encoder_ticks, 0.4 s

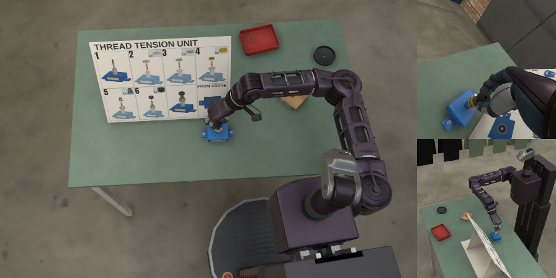R joints 88 9 -85 98 95 -59 -12, 388 170 99, 1 -1 -100, -16 99 -1, 17, tips 12 25 104, 20 54 105, 6 56 105, -8 35 48, -18 34 44. Torso joints 604. Base. Camera -66 281 1278, 33 -6 -94, -15 -99 0
3048,2148,1082,3160,3133,1374,1914,17,12,25,104,20,54,105,6,56,105,-8,35,48,-18,34,44,604,0,0,2048

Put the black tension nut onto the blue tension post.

3110,2132,1018,3325,2757,1286,2698,2,14,38,101,19,48,103,5,49,103,-9,35,48,-18,34,44,604,0,0,2048
